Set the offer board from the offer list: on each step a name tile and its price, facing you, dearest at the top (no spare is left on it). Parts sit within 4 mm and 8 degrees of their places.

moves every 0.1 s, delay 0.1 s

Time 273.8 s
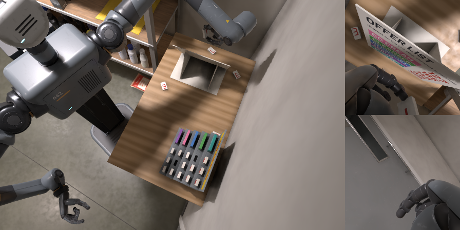C571 R403757222594521472474487404023t516519623i526574625m506544575r487540567e335675242 L542701422435536567466407516028t517484623i526424625m506455563r486457556e491641436

L491486471486527506500
L490490469487528506500
L489494470488528506500
L488498469489529506500
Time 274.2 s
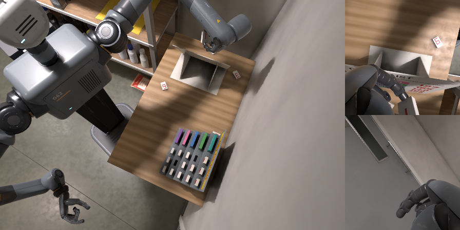C571 R403757222594521472474487404023t516519623i526574625m506544575r487540567e334675242 L539696410462546580487412545028t517484623i526424625m506455563r486457556e489641438

L488501469491529506500
L487506470492529507500
L486510470492529508500
L485514473493529508500
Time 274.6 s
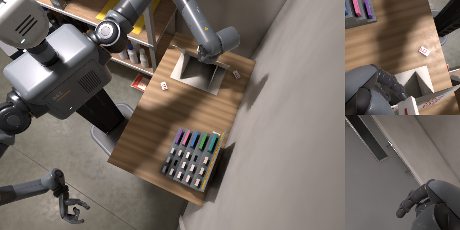C571 R403757222594521472474487404023t516519623i526574625m506544575r487540567e334675242 L535698397494555583518419555028t517484623i526424625m506455563r486457556e489641437

L485518474493529509500
L484522476493529511500
L484525478493528511500
L483528479493527512500
